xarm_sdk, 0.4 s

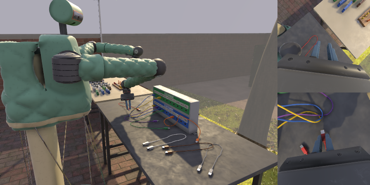R 481 267 40, -4 -52 -85, -100 7 0, 13. L 552 509 314, -35 36 -86, 72 69 -1, 24. Base. Camera 151 -1140 590, 28 92 -28, 96 -29 -2
right.set_servo_cartesian([480.7, 267.0, 39.9, 179.7, -31.4, -93.7])
right.set_gripper_position(99)
left.set_servo_cartesian([552.1, 508.6, 314.3, -179.4, -30.1, 133.5])
left.set_gripper_position(184)
base.move(0.0, 0.0, 0.0)

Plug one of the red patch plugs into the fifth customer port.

right.set_servo_cartesian([506.8, 231.8, 126.3, 179.9, -31.3, -72.3])
right.set_gripper_position(0)
left.set_servo_cartesian([551.3, 508.9, 314.4, -179.4, -30.0, 133.5])
